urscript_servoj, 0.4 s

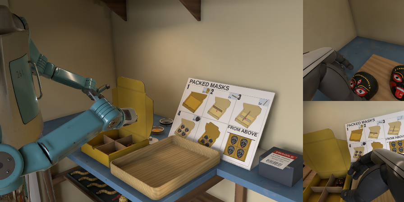R joints 19 25 -32 106 67 -53 26, 403 -6 212, -31 75 -58, 92 38 0, 34, tips 15 22 124, 24 71 125, 6 71 125. L joints -5 56 -10 71 11 -48 125, 355 679 42, 42 5 -91, 14 -99 1, 54, tips 15 0 124, 15 -94 125, 6 -44 74. Torso joints 407. Base. Camera 396 -957 571, 13 95 -29, 99 -14 -3
servoj([0.3370, 0.4382, -0.5603, 1.8551, 1.1740, -0.9263, 0.4571]) # right
rq_move(165) # right
set_thumb([0.015, 0.022, 0.124]) # right
set_index([0.024, 0.071, 0.125]) # right
set_middle([0.006, 0.071, 0.125]) # right
servoj([-0.0915, 0.9839, -0.1814, 1.2319, 0.1963, -0.8350, 2.1834]) # left
rq_move(111) # left
set_thumb([0.015, 0.000, 0.124]) # left
set_index([0.015, -0.094, 0.125]) # left
set_middle([0.006, -0.044, 0.074]) # left
set_torso([0.407])
set_base([0.000, 0.000, 0.0000])

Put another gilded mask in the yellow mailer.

servoj([0.3366, 0.4381, -0.5599, 1.8542, 1.1759, -0.9256, 0.4553]) # right
set_thumb([0.015, 0.023, 0.124]) # right
servoj([0.0080, 0.9145, -0.2208, 1.1079, 0.1421, -0.7876, 2.1540]) # left
rq_move(110) # left
set_middle([0.006, -0.043, 0.074]) # left
set_base([0.000, 0.000, -0.0003])
